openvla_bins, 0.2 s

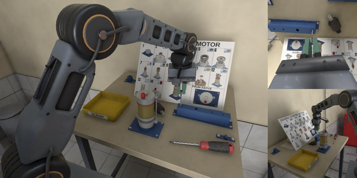R 188 1 644, 14 83 54, -97 -1 25, 8. Base. Camera 471, -6 -86 -51

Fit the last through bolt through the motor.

127 116 121 128 128 128 1 128 128 128
